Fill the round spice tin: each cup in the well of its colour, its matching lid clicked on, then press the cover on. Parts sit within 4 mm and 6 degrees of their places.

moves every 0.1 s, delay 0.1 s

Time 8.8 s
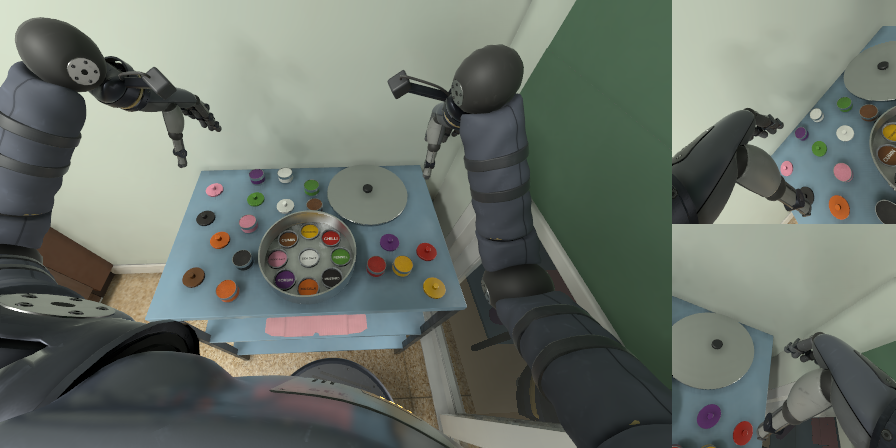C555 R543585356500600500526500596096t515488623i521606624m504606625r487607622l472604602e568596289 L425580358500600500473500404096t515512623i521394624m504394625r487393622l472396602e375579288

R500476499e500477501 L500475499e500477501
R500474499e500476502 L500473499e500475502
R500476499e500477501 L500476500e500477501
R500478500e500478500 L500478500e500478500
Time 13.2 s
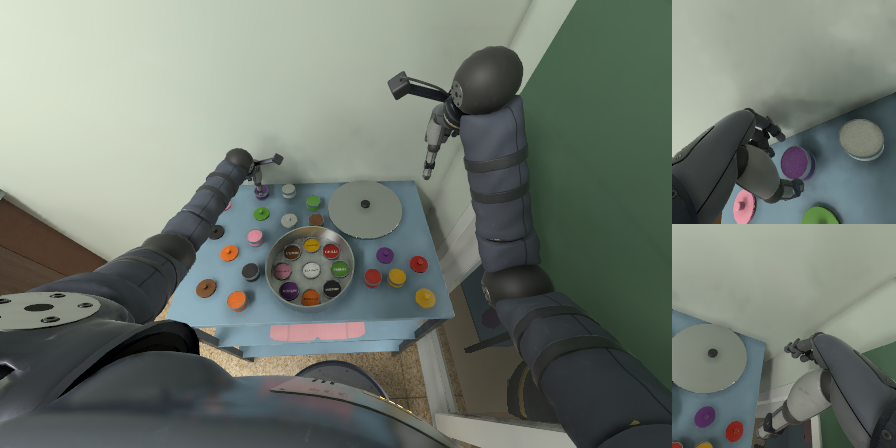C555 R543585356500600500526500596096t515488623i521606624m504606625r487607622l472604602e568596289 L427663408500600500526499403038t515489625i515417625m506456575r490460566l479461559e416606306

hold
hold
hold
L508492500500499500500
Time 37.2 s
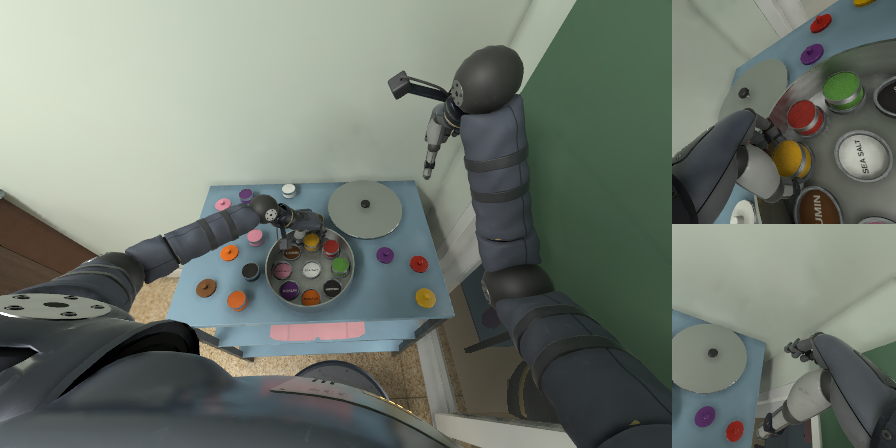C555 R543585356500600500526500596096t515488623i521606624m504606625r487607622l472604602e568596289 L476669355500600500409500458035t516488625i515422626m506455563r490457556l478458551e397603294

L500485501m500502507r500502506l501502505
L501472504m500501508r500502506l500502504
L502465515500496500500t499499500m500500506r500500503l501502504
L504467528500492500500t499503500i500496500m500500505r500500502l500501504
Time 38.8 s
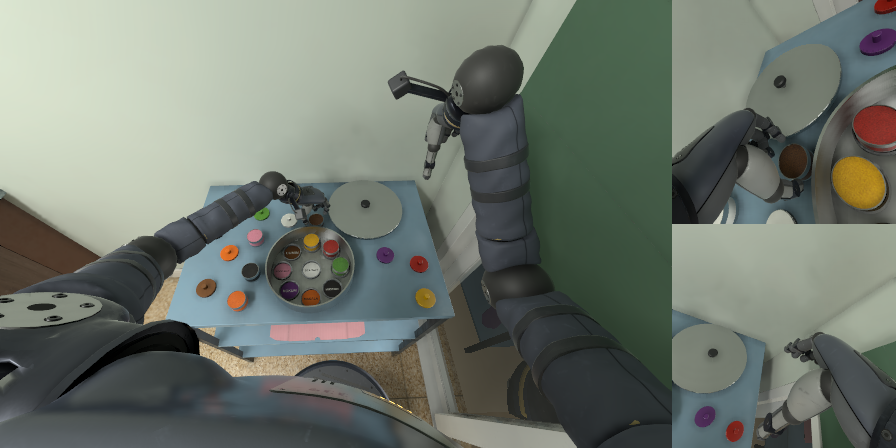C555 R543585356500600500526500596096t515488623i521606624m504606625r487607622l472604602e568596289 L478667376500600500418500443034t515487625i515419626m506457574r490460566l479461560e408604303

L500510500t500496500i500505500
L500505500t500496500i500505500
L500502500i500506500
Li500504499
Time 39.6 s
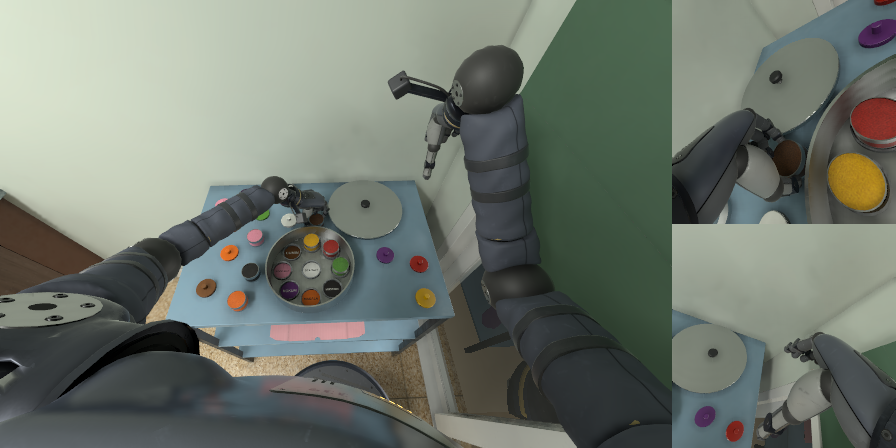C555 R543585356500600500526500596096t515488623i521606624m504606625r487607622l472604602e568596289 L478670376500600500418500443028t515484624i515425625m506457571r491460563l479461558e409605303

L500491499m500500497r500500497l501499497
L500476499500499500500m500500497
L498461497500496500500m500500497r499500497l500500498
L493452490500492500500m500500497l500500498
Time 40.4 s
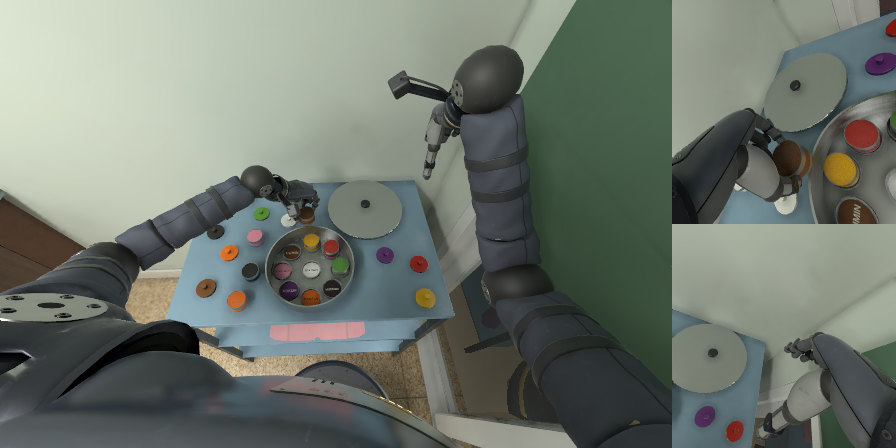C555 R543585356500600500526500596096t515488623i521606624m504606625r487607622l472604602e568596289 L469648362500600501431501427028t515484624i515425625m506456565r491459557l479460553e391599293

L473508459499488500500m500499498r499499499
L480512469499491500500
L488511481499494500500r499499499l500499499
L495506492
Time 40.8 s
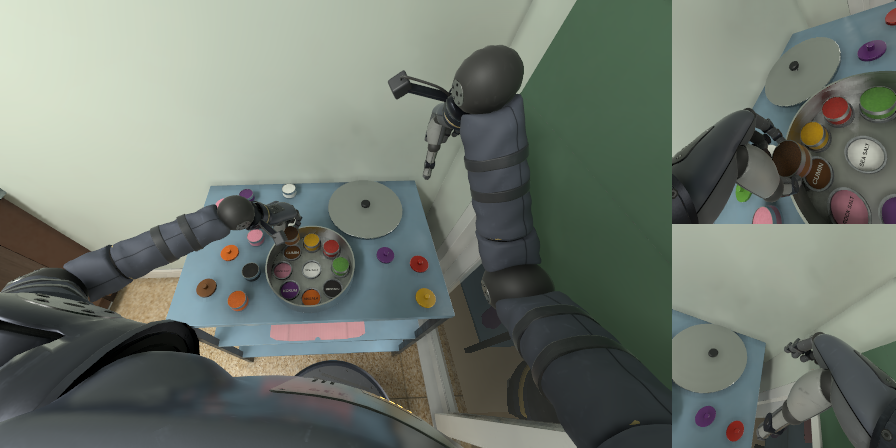C554 R543585357500600500526500596096t515488623i521606624m504606625r487607622l472604602e568596289 L461653348500600500442500418029t515484624i515425625m506455563r490458556l478459551e382596282

hold
hold
L500513500
L500525499
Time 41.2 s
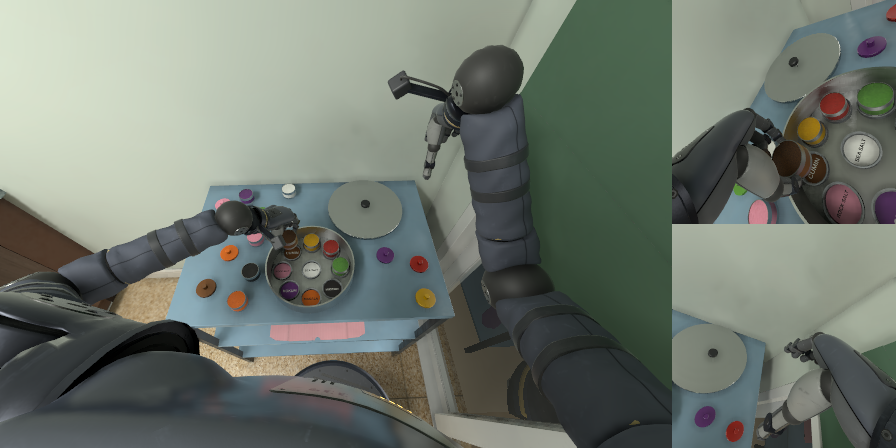C555 R543585356500600500526500596096t515488623i521606624m504606625r487607622l472604602e568596289 L460655348500600500443500418029t515484624i515425625m506455563r490458556l478459551e382596281

L500530499
L500527500
L501522500
L500516500t501486498i501513498r500499500
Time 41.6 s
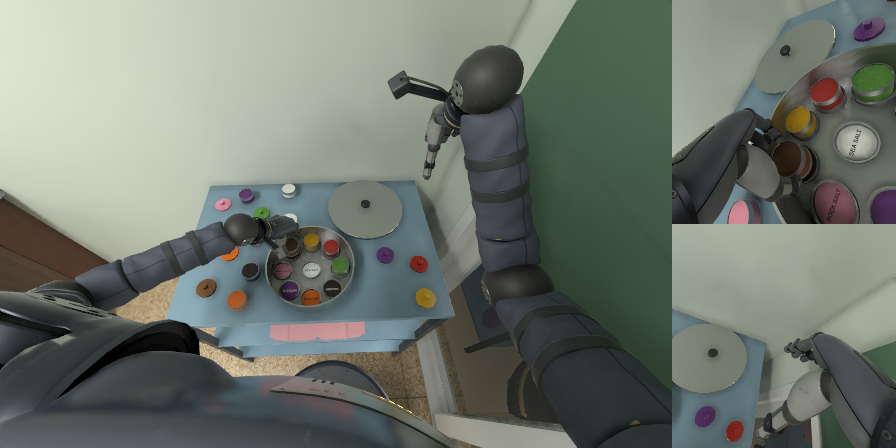C555 R543585356500600500526500596096t515488623i521606624m504606625r487607622l472604602e568596289 L460666348500600500442500418029t515484624i515425625m506455563r490458556l478459551e385601279

L500510499t500495500i500504500
L500505499t500501500i500499500r500501500
Lt500502500i500498500r500501500
Lt500502500i500498500
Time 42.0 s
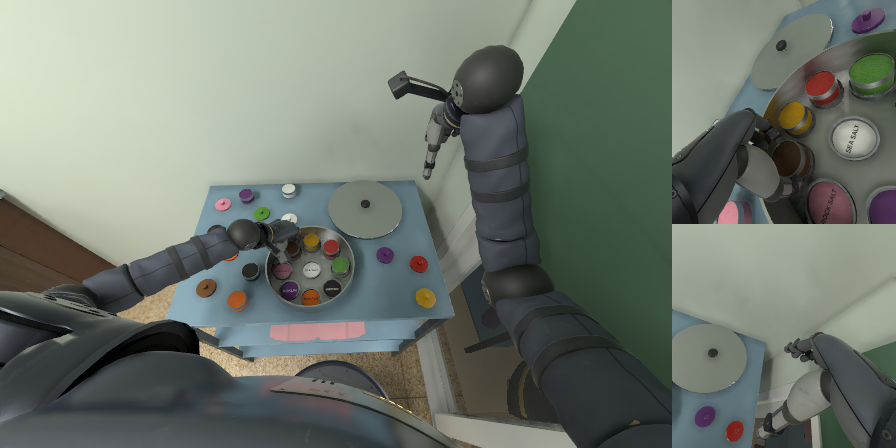C554 R543585357500600500526500596096t515488623i521606624m504606625r487607622l472604602e568596289 L460669348500600500442500418032t515486624i514423625m506455563r490458556l478459551e386602279

Lt500502500
hold
L500497501t501500500i500499500m500501502r500500502l500501501
L499484501t500499500m500501506l500501503
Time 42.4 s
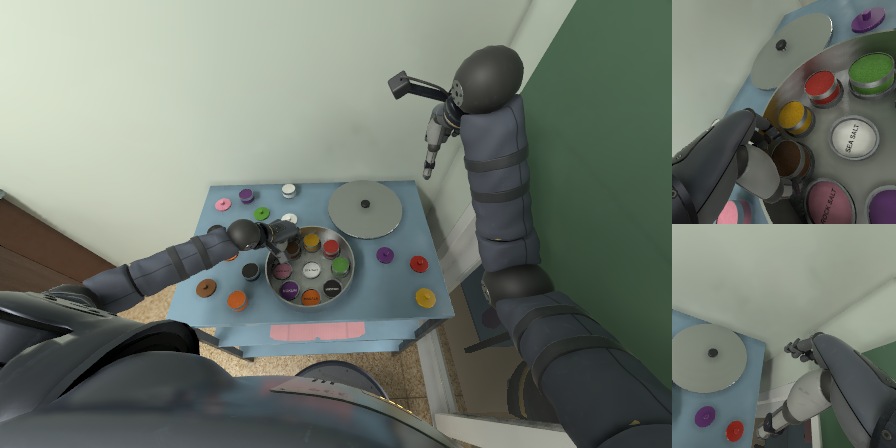C555 R543585356500600500526500596096t515488623i521606624m504606625r487607622l472604602e568596289 L460669348500600500442500418034t515487624i514422625m506455563r490459556l478459551e386602279

L496470504500498500500m500500507r500501506l501503504e491485507
L488464514500492500500t500499500i501499500m500500506r500501504l501501505
L479465526500487500500t500503500i501495500m500500506
L472476535500485500500r500500502l501500503
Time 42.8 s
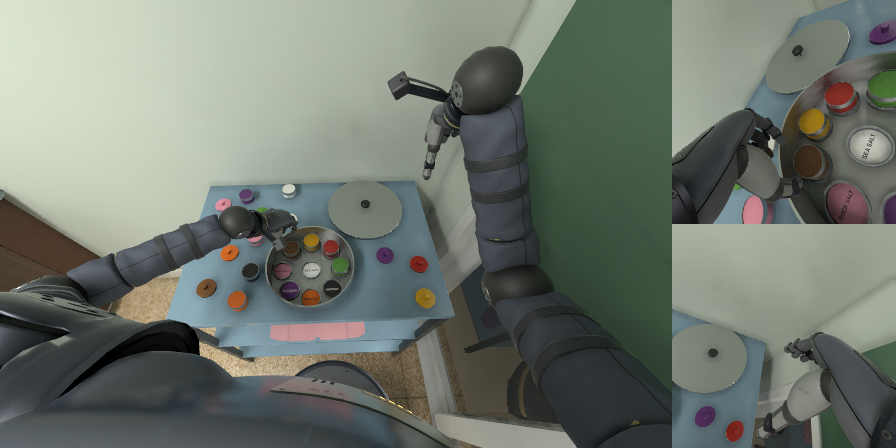C554 R543585357500600500526500596096t515488623i521606624m504606625r487607622l472604602e568596289 L455656354500600500451500413034t515487624i515420625m506456571r490460561l479461556e382597282

L467489540500484500500i500497500r500500502l500500502
L465499542500484500500m500500501r500500502l500500502
L465505543500484500500r500500502l500500502
L465507543500484501500r500500502
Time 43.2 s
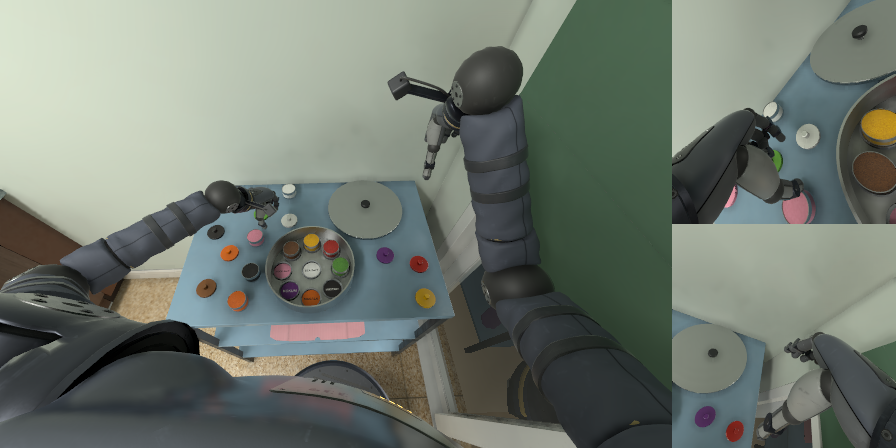C555 R543585356500600500526500596096t515488623i521606624m504606625r487607622l472604602e568596289 L441654371500600499473500404038t515489624i515417625m506456574r490460564l478461559e384596285

L465508542501483501500r500500502
L465509542501483500500
L465510542501484500500
L465510541500484501500
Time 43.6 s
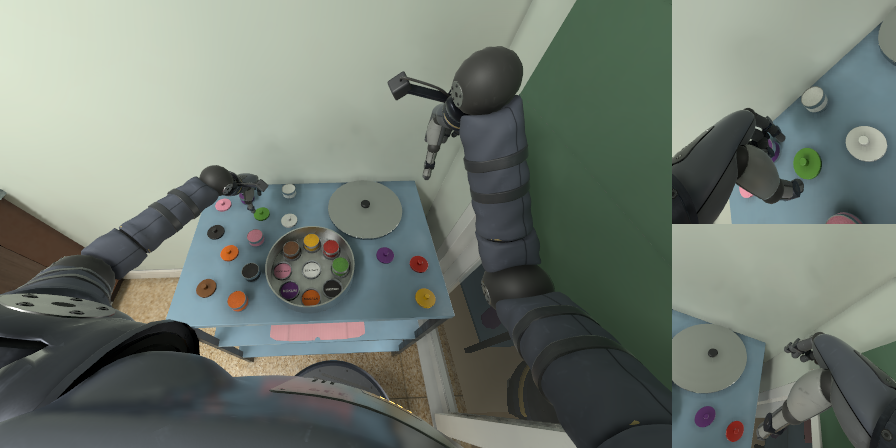C555 R543585356500600500526500596096t515488623i521606624m504606625r487607622l472604602e568596289 L426657389501600500497500400038t515490624i515417625m506456574r490460566l479461560e390599292

L467512539500485501500
L473513532501487501500
L481513523501490501500
L491508512
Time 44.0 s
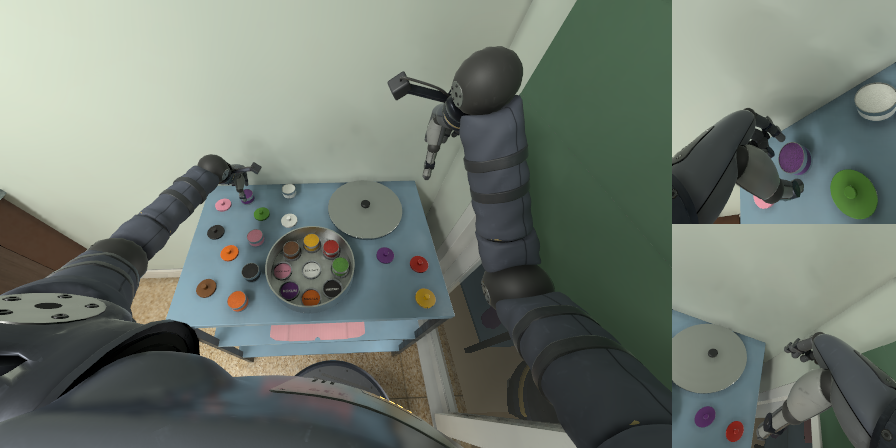C555 R543585356500600500526500596096t515488623i521606624m504606625r487607622l472604602e568596289 L414663402501600499516499401038t515490624i515417625m506456574r490460566l479461560e400600301

hold
L500500500
hold
L500501500
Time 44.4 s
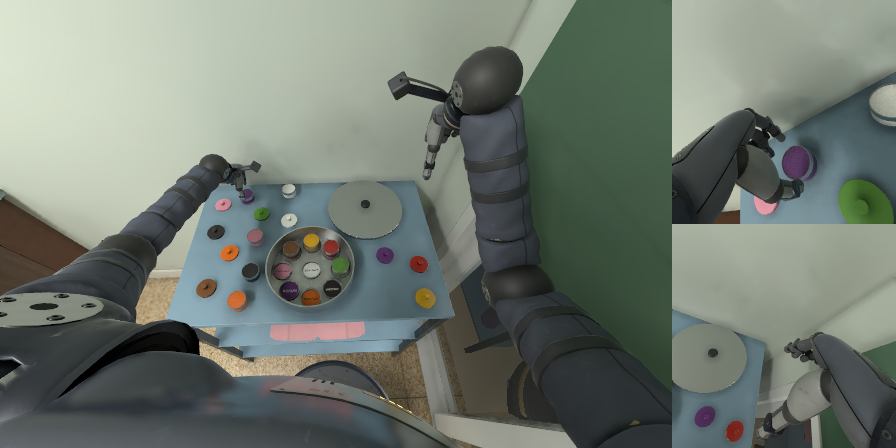C554 R543585357500600500526500596096t515488623i521606624m504606625r487607622l472604602e568596289 L413663404500600500517500401038t515490624i515417625m506456574r490460566l479461560e401600302

L500506500
L500511500500499500500t500496500i500504500
L501514499t500495500i500505500
L501513499i500505500
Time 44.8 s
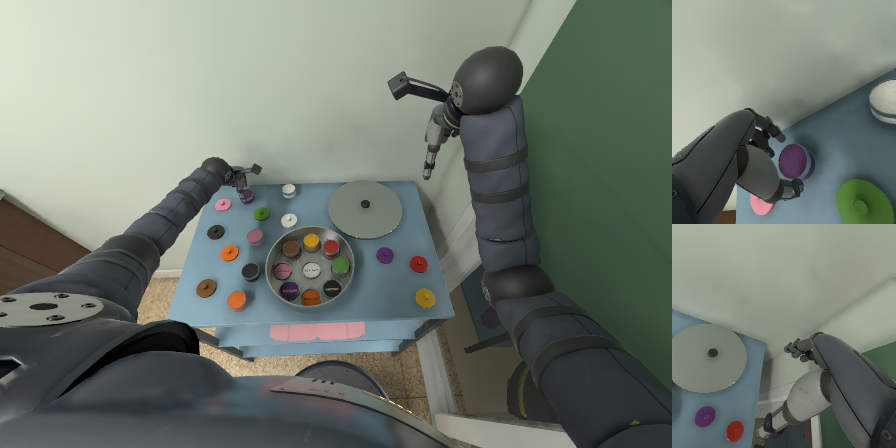C555 R543585356500600500526500596096t515488623i521606624m504606625r487607622l472604602e568596289 L413667403500600500518500402034t515487624i515420625m506456574r490460566l479461560e403601302

L500510500t500496500i500505500
L500505500t500496500i500505500
L500502500t500501500i500501500
Lt501495499i501506499l500500499
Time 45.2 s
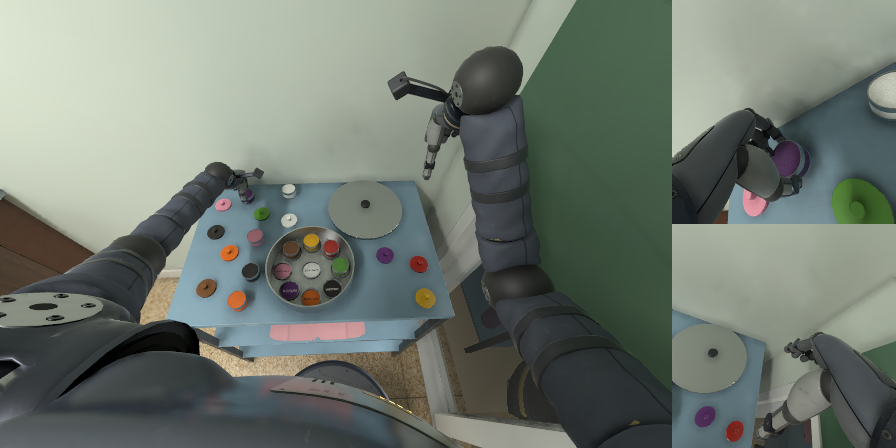C555 R543585356500600500526500596096t515488623i521606624m504606625r487607622l472604602e568596289 L413670404500600500518500402030t515485625i515423626m506456574r490460566l479461560e404602303

Lt501488498i501512498m500500497r500500497l501500497
Lt501482497i502517497
L501498499m500500497r500500497
L504488492t501482497i502517497m500500497r500500497l501500497
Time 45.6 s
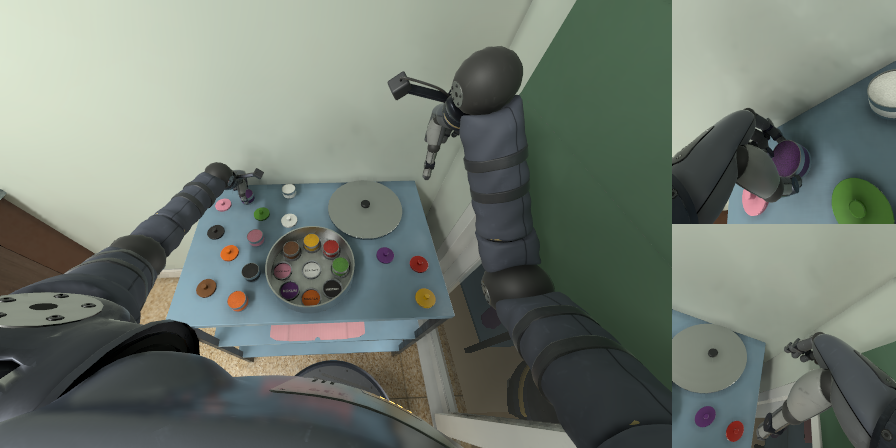C555 R543585356500600500526500596096t515488623i521606624m504606625r487607622l472604602e568596289 L413670403500600500518500402028t515484624i515425625m506456571r490460563l479461557e404602302

L509478483m500500497
L515475471500499500500m500500497r500500497e474498477
L521478460500497500500m500500497r500500497l500500498e475500474
L525484455500496500500e479502472
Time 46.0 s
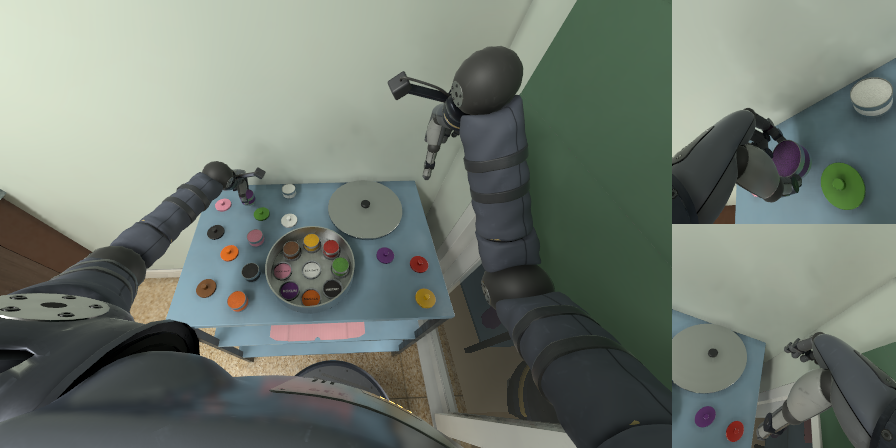C555 R543585356500600500526500596096t515488623i521606624m504606625r487607622l472604602e568596289 L419661392500600500520500402028t515484624i516425625m506456567r490460560l479461554e394602293

L526487454500495500500m500500497r500499497l500499498
L526490454500496500500
L526491453499496499500
L526492453499496499500m500499498r499499499l500499499
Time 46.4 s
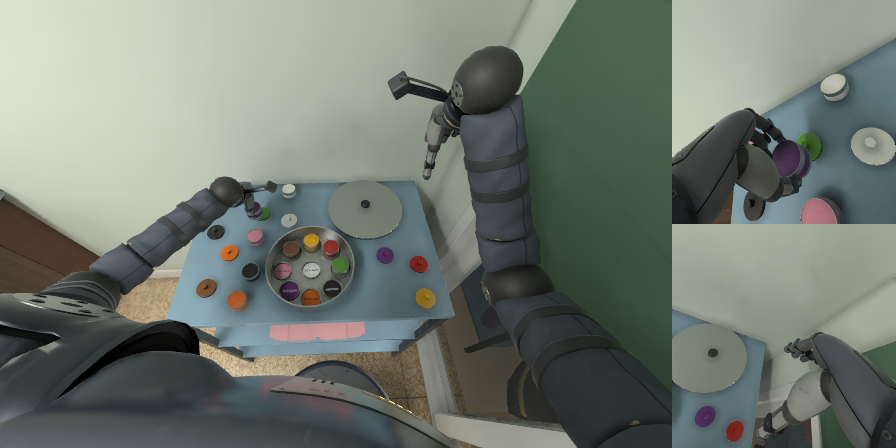C555 R543585356500600500526500596096t515488623i521606624m504606625r487607622l472604602e568596289 L430657372500600500526500403028t515484624i516425625m506456564r490459557l479460552e389604282

L526492453500496500500
L526492453500496500500
L526492453499495500500t502482497r500498499l500499499e502508485
L526492453499495500500
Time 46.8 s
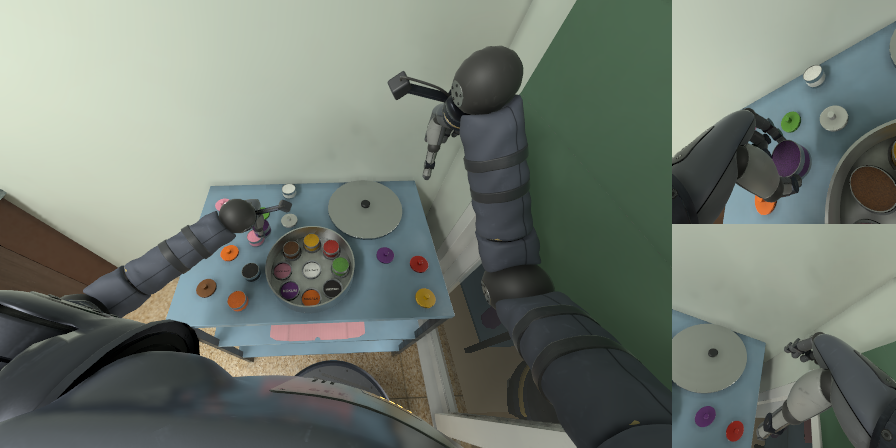C555 R543585356500600500526500596096t515488623i521606624m504606625r487607622l472604602e568596289 L441653353500600501532501405029t515484624i516425625m506455563r490458556l478459551e388607274

L526493453499496500500
L527493453499496500500
L527494453499496500500
L526496453500496500500
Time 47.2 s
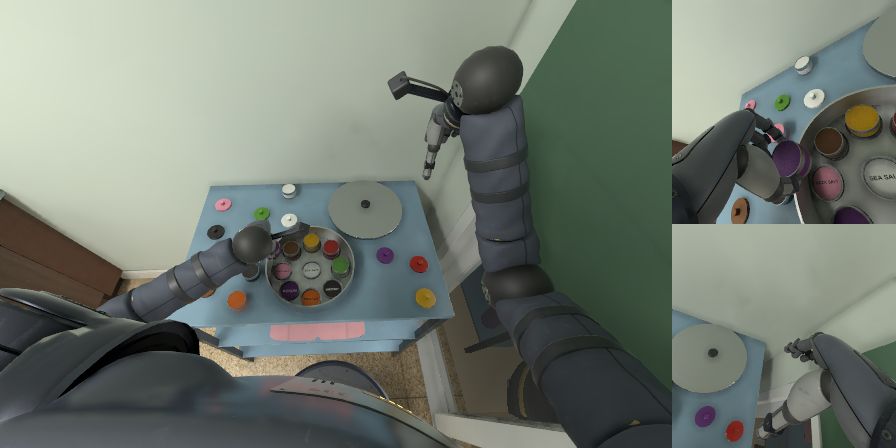C555 R543585356500600500526500596096t515488623i521606624m504606625r487607622l472604602e568596289 L453650333500600500538500407029t515484624i516425625m506455563r490457556l478458551e393613267

L525500455500496500500e517515484
L520507465499497500500
L513512477499498500500
L506510489
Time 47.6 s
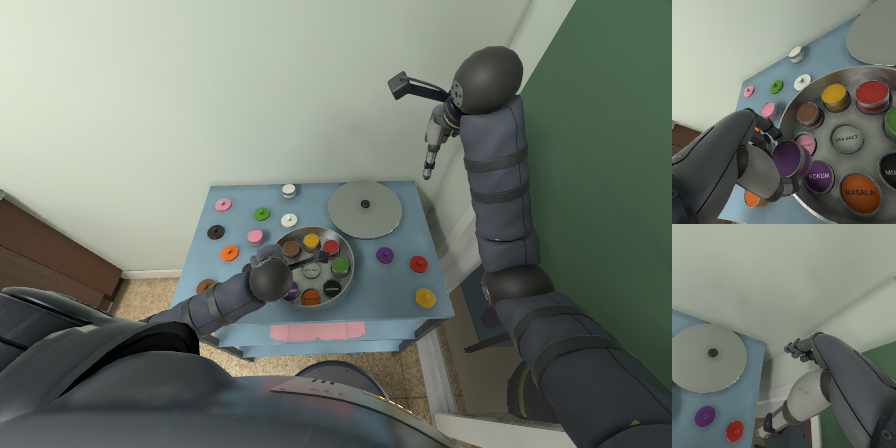C554 R543585357500600500526500596096t515488623i521606624m504606625r487607622l472604602e568596289 L461652318500600500542500409029t515484624i516425625m506455563r490457556l478458551e399618261

hold
hold
hold
L500512499
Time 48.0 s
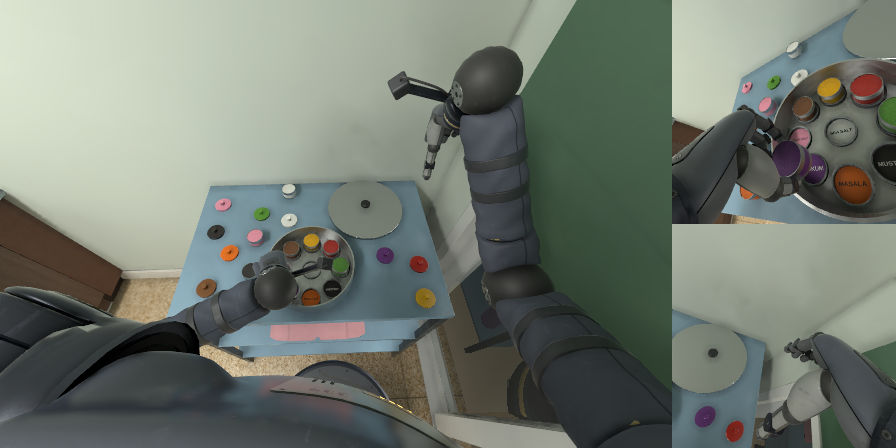C555 R543585356500600500526500596096t515488623i521606624m504606625r487607622l472604602e568596289 L462653317500600500542500409029t515484624i516425625m506455563r490457556l478458551e399618260

L500524498
L500529498
L500527499
L500522500
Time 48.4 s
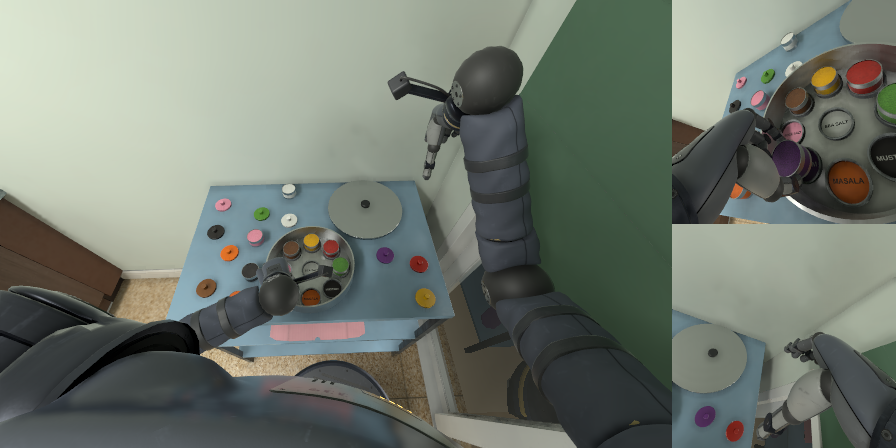C555 R543585356500600500526500596096t515488623i521606624m504606625r487607622l472604602e568596289 L462664316500600500542500409029t515484624i516425625m506455563r490457556l478458551e399618257

L500516500t501486498i501513498e501501500
L500509500t500495500i500504500e500500502
L500505500t500501500i500499500
L500502500500500500500t500502500i500498500
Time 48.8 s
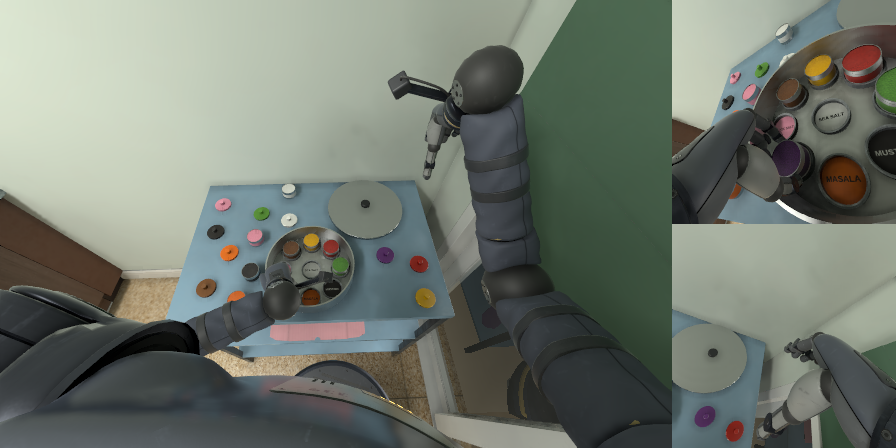C555 R543585356500600500526500596096t515488623i521606624m504606625r487607622l472604602e568596289 L461669316500600500542500409030t515484624i515423626m506455563r490457556l478458551e399618257

Lt500502500i500498500
hold
Lt500501500
L500497501m500501503r500501502l500501501
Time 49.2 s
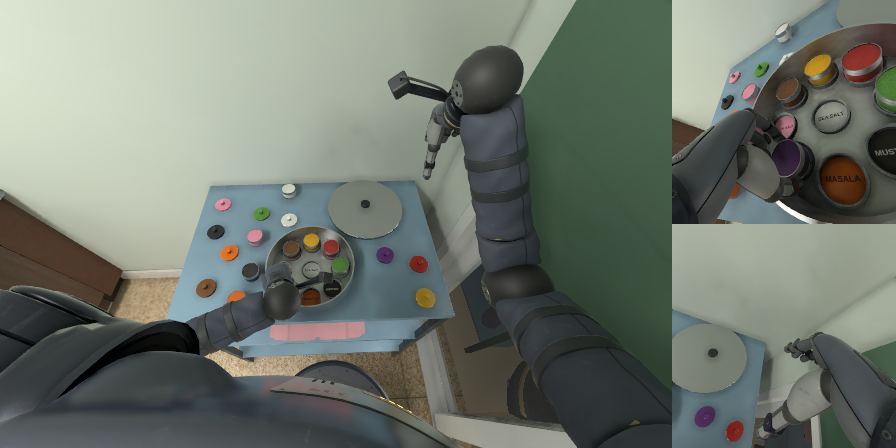C555 R543585356500600500526500596096t515488623i521606624m504606625r487607622l472604602e568596289 L461669316500600500542500409033t515486624i515422626m506455563r490457556l478458551e399619257

L498484503i500499500m500500506r500503504l501502505
L494471508m500500506r500501505l500501504
L485468521500502500500t500499500m500500506r500501504l500501503
L476473533500504500500t500503500i500496500m500501505r500500504l500500502e478482522
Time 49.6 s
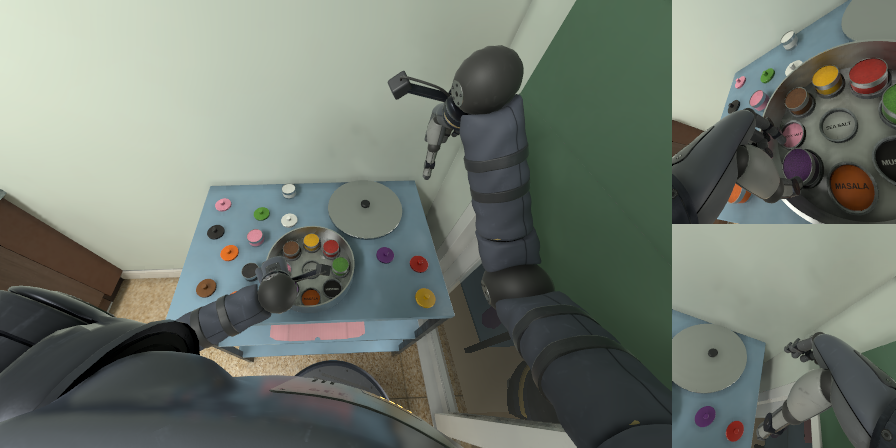C554 R543585357500600500526500596096t515488623i521606624m504606625r487607622l472604602e567596289 L458660321500600500541500409033t515487624i515421626m506456569r490459561l478460555e397617260

L470484541500505500500m500501504r500500503e474477523
L467495545500505500500r500500502l500500502e476476520
L466503546500505500500r500500502
L467507545500505500500m500500501l500500502
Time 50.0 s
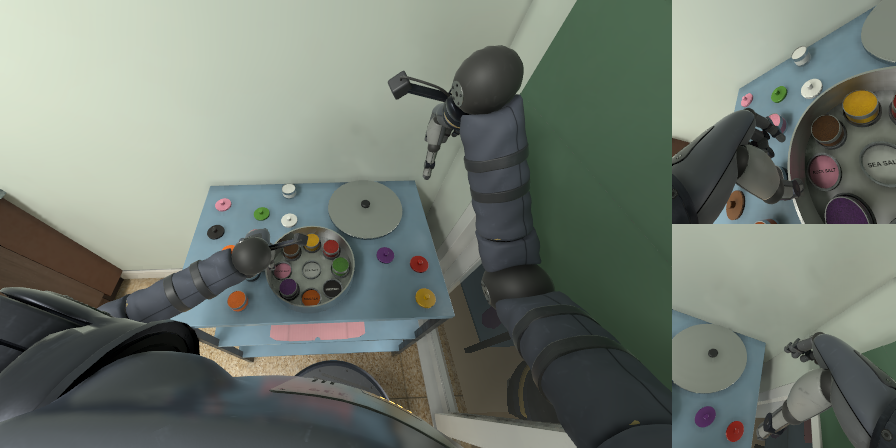C555 R543585356500600500526500596096t515488623i521606624m504606625r487607622l472604602e568596289 L445656339500600500534500406037t515489624i515417626m506457573r490459564l478460557e387607269

L467510544500505500500r500500502
L468511543500505500500r500501501
L474513535501504500500r500501501l501500501
L482513524501503500500
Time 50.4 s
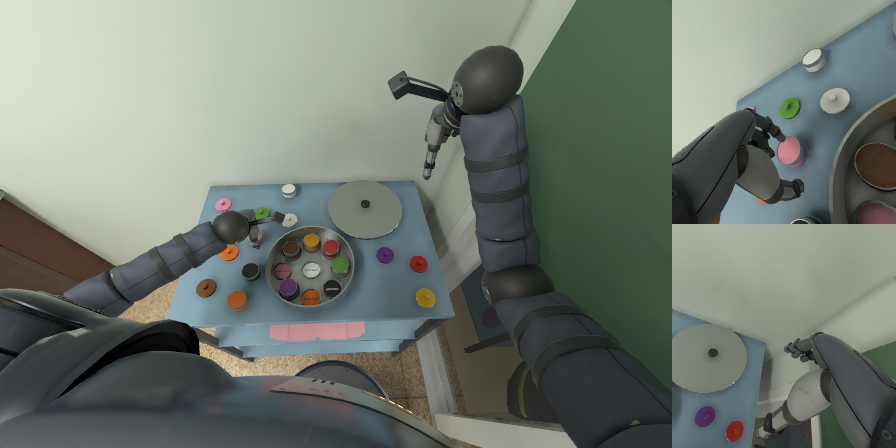C555 R543585356500600500526500596096t515488623i521606624m504606625r487607622l472604602e568596289 L432661356500600499528499404038t515490624i515417626m506457574r490460566l478460558e383602274

L491508512
Ll500501501
hold
hold
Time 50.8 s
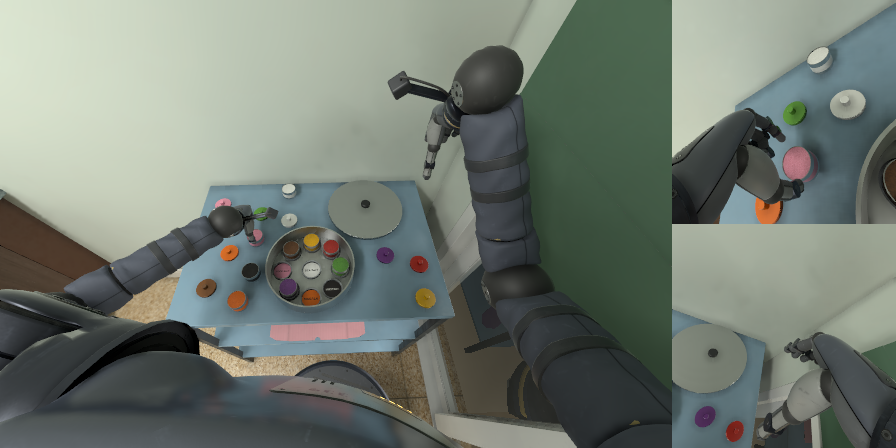C554 R543585356500600500526500596096t515488623i521606624m504606625r487607622l472604602e568596289 L429663360500600500526500404038t515490624i515417626m506457574r490460566l478461559e383601275

L501506499
L501512499500501500500t500496500i500504500
L500515499t500495500i500505500
L500514499
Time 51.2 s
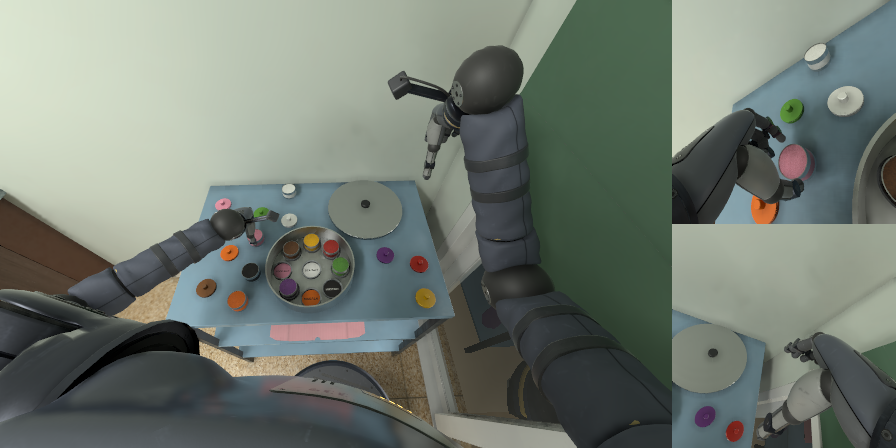C555 R543585356500600500526500596096t515488623i521606624m504606625r487607622l472604602e568596289 L430667359500600500526500403034t515487624i515420626m506457574r490460566l478461560e385603274

L500510499t500496500i500505500
L501505500t500496500i500505500
Lt500501500i500501500
Lt500494499i500506499m500500499r500500499l501500499
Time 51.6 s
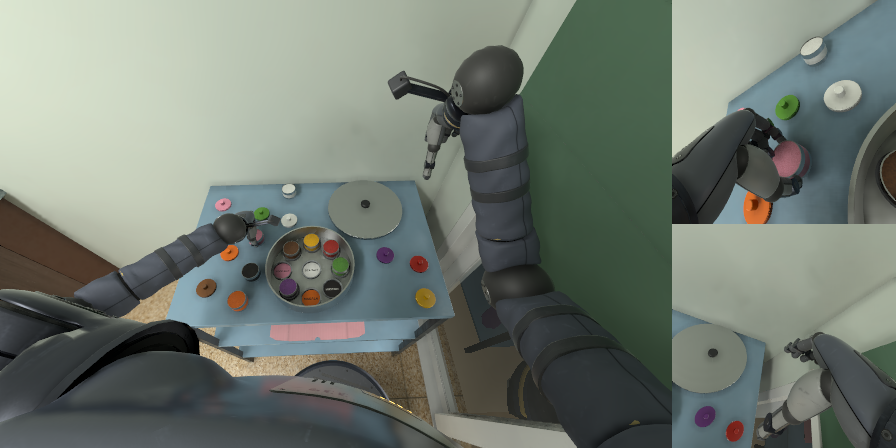C554 R543585357500600500526500596096t515488623i521606624m504606625r487607622l472604602e568596289 L430670359500600500526500403030t515485624i515423626m506457574r490460566l478461560e386604274

Lt501487498i501512498m500500497r500500497l501500497
Lt501482497i502517496
L500498499i502516497m500500497r500500497
L501485498t501482497i502518497m500500497r500500497l501499497e494492503
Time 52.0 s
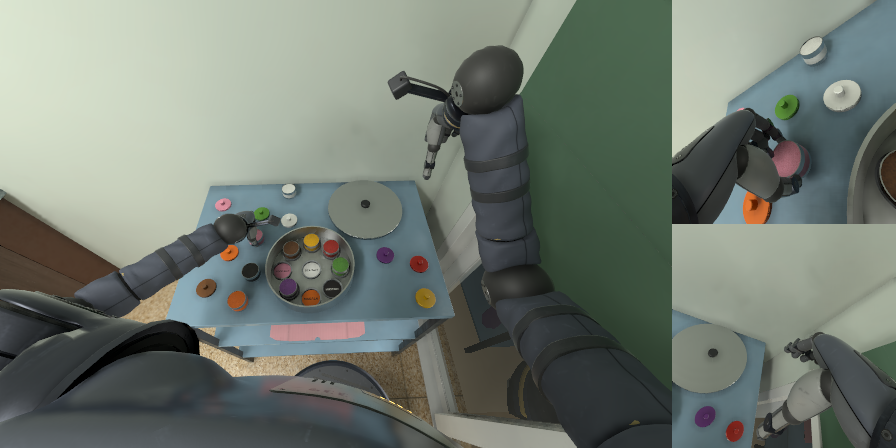C555 R543585356500600500526500596096t515488623i521606624m504606625r487607622l472604602e568596289 L430670359500600500526500403028t515484624i515425625m506457571r490460563l479461557e386604274

L504470496m500500497e490487504
L512461488500503500500m500500497r500500497e488485502
L520462477500505500500m500500497r500500497l500500498e489487499
L528471468500506500500
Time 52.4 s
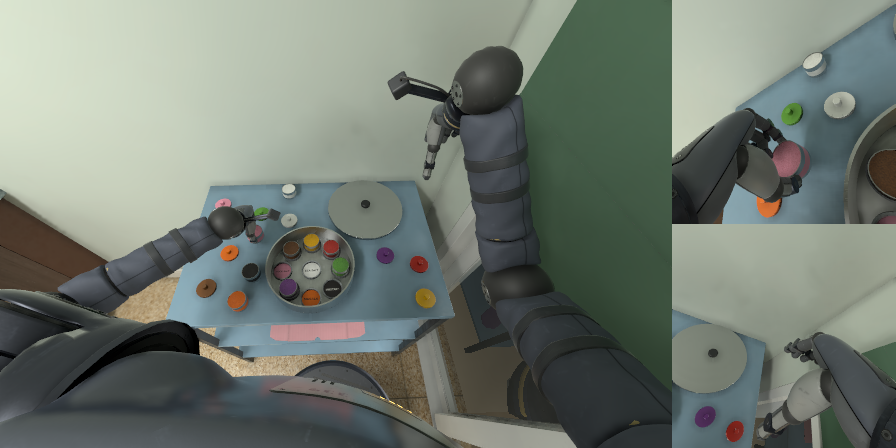C555 R543585356500600500526500596096t515488623i521606624m504606625r487607622l472604602e568596289 L435656354500600500522500402028t515484624i515425625m506457567r490460560l479460554e381599274

L533482463500507500500m500500497r500499497l500500498
L536492460500507500500
L535498461500507500500
L528504469499505500500m500499498r499499499l500499499
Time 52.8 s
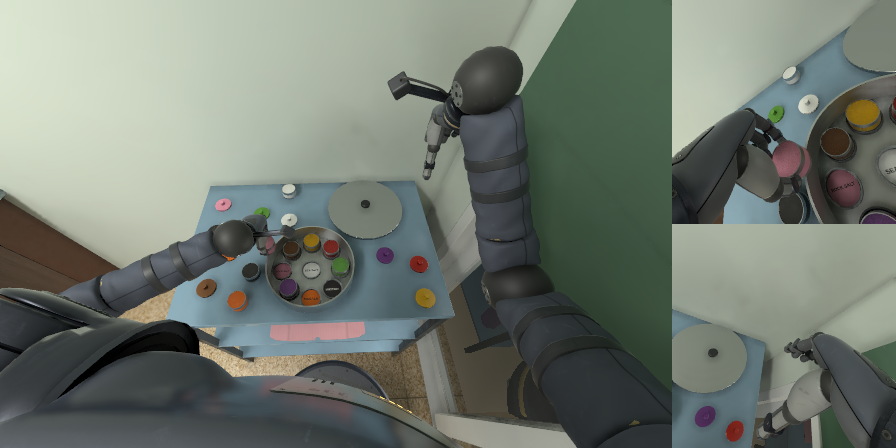C555 R543585356500600500526500596096t515488623i521606624m504606625r487607622l472604602e568596289 L449651338500600501512501401028t515484624i515425625m506457564r491459557l479460552e382602270

L520507478499504500500
L511505489
Lm500499499r500498499l500499499
L500500500
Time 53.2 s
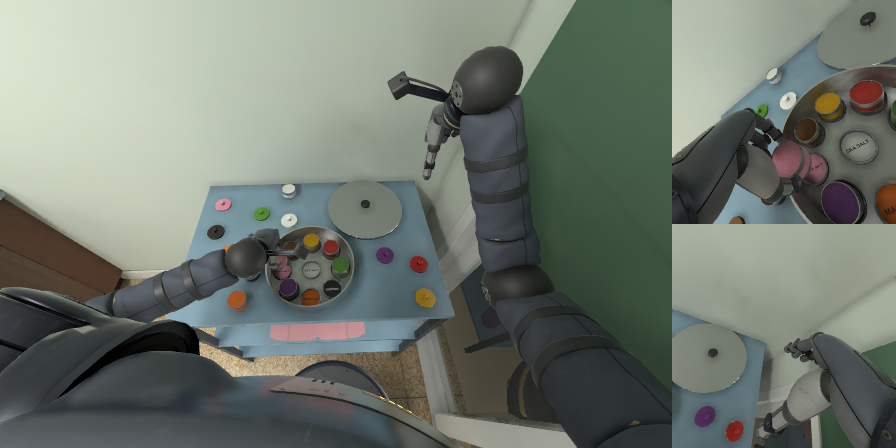C555 R543585356500600500526500596096t515488623i521606624m504606625r487607622l472604602e568596289 L455653332500600500509500400029t515484624i515425625m506455563r490458556l478459551e385605269

hold
L500502500
L500512499
L500523499e502503496
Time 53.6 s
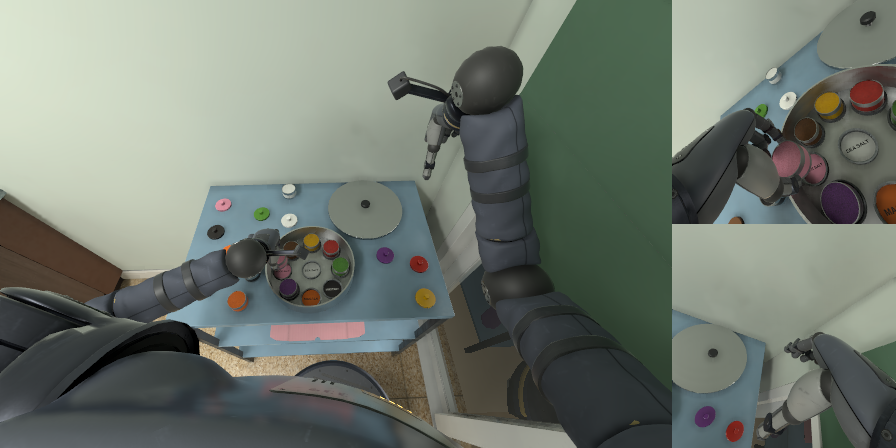C555 R543585356500600500526500596096t515488623i521606624m504606625r487607622l472604602e568596289 L454655332500600500509500400029t515484624i515425625m506455562r490457556l478458551e385606268

L500528499e503505495
L500527500e504506495
L500522499
L500516500t501486498i501513498
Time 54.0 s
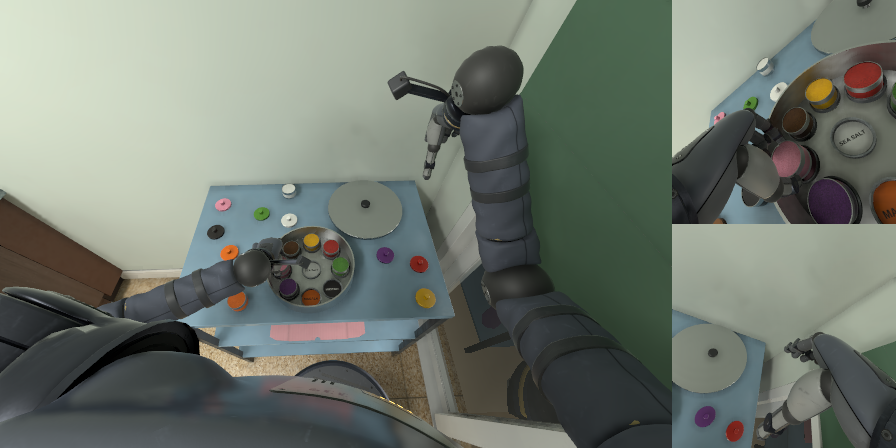C555 R543585356500600500526500596096t515488623i521606624m504606625r487607622l472604602e568596289 L455666332500600500509500400029t515484624i515425625m506455562r490457556l478458551e387608266

L500510500t500495500i500504500
L500505500t500501500i500499500
Lt500502500i500498500
Lt500503500i500498500
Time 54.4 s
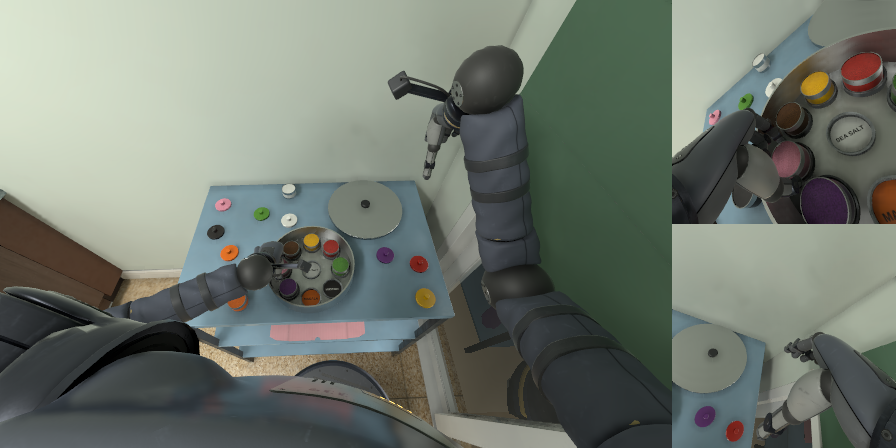C554 R543585357500600500526500596096t515488623i521606624m504606625r487607622l472604602e568596289 L454669332500600500509500400032t515486624i515423626m506455562r490457556l478458551e388609265

Lt500502500
hold
L501497500t500499500i500498500m500501504r500501502l500501501
L500484501m500501506r500502506l501502505
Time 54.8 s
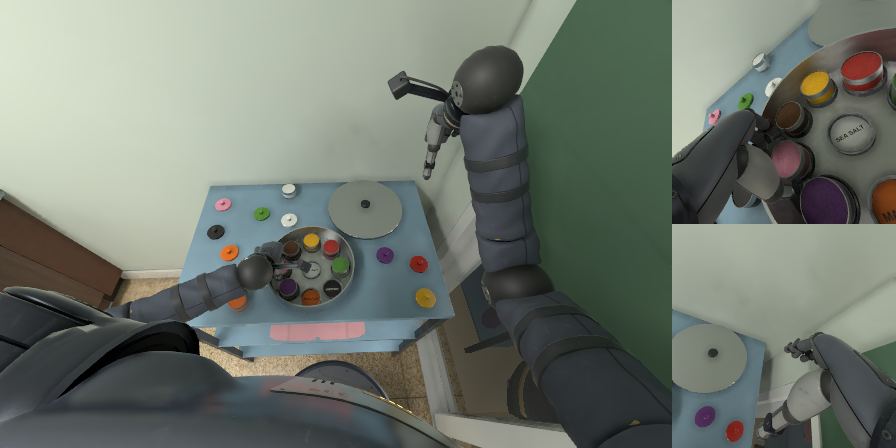C555 R543585356500600500526500596096t515488623i521606624m504606625r487607622l472604602e568596289 L454669332500600500509500400034t515487624i515422626m506455563r490457556l478459551e388609265

L500470506r500501505l500502504
L499468523m500500506r500501503l500500505
L499475541t500503500i500496500m500500506r500500502l500501504
L498487553r500500502l501501504e511499532
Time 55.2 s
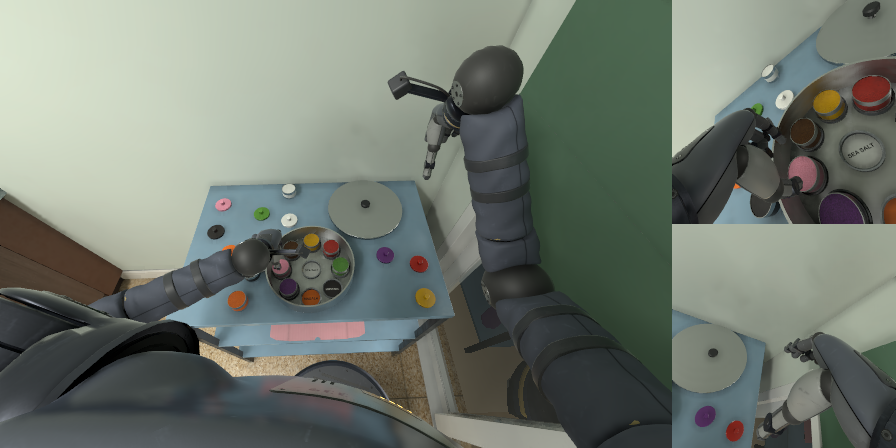C554 R543585357500600500526500596096t515488623i521606624m504606625r487607622l472604602e568596290 L454657341500600500509500400034t515487624i515420626m506456571r490459561l478460557e388607273

L498497557m500500503r500500502e515500532
L498502558r500500502e518502530
L498504557r500500502e521503529
L498504557r500500502e523501530
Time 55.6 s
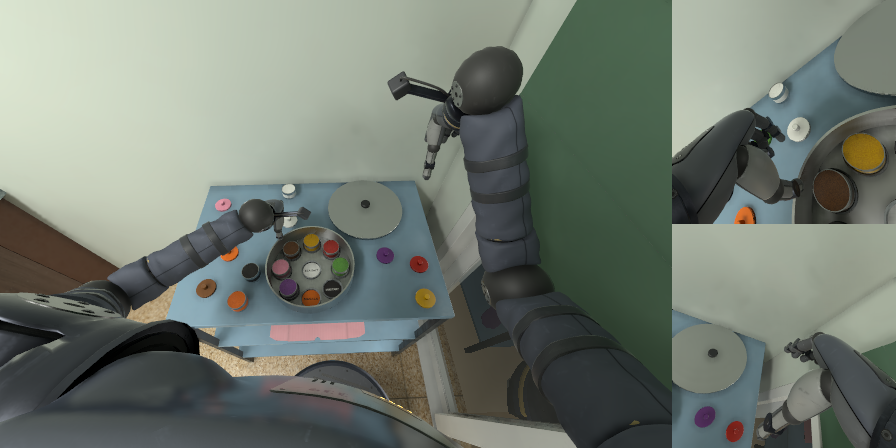C555 R543585356500600500526500596096t515488623i521606624m504606625r487607622l472604602e568596289 L453657365500600499509499400038t515489624i515417626m506456574r490459564l479461559e395608286

L498504557
L498504557r500501501
R500500500 L498505557
L498506557
